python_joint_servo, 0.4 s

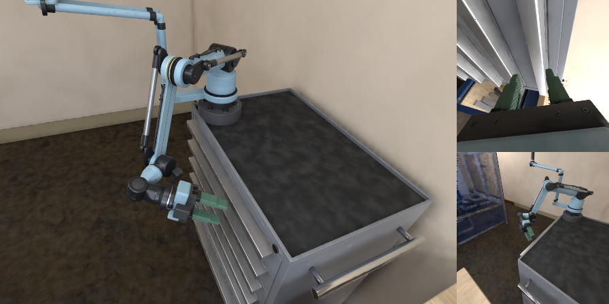R joints 49 80 156 71 112 -16, 385 -157 67, 42 85 -31, 0 34 94, 46. Camera 765 -334 630, -68 34 -65, 40 91 6
arm.servo_j([0.856, 1.399, 2.718, 1.232, 1.946, -0.282])
arm.gripper.move(0.046)

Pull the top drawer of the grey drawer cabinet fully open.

arm.servo_j([0.806, 1.371, 2.809, 1.237, 1.899, -0.265])
arm.gripper.move(0.023)
